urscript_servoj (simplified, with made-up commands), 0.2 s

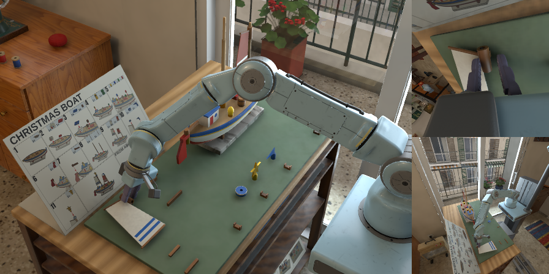R joints -7 67 28 71 -23 34 20, 692 296 38, 18 37 -91, -2 -92 -38, 26. Torso joints 574. Base. Camera -31 942 1054, 44 -62 -65, -82 -57 0
servoj([-0.1161, 1.1627, 0.4804, 1.2378, -0.3966, 0.5860, 0.3572])
rq_move(164)
set_torso([0.574])
set_base([0.000, 0.000, 0.0000])

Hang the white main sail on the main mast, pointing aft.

servoj([-0.1193, 1.1640, 0.4781, 1.2296, -0.3991, 0.6021, 0.3542])
rq_move(228)
